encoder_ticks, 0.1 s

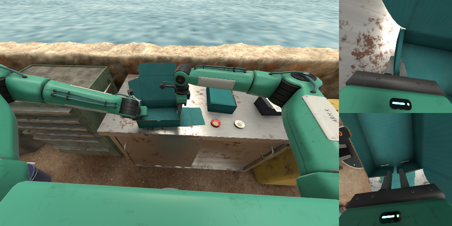R joints 90 22 -94 96 89 -86 -21, 575 -29 974, 1 0 -100, 100 8 1, 21. L joints 101 44 -122 125 46 -67 101, 559 198 927, 55 5 -84, 9 -100 0, 10. Torso joints 650. Base. Head 3 49. Camera 131 5 1438, 66 3 -75, 5 -100 0
3073,2295,978,3137,3061,1073,1814,21,3200,2546,657,3468,2571,1284,3194,10,650,0,0,2048,2081,2603

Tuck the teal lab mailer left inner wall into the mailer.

3068,2294,975,3133,3061,1076,1811,22,3178,2541,651,3458,2547,1291,3205,8,649,0,0,2048,2081,2603
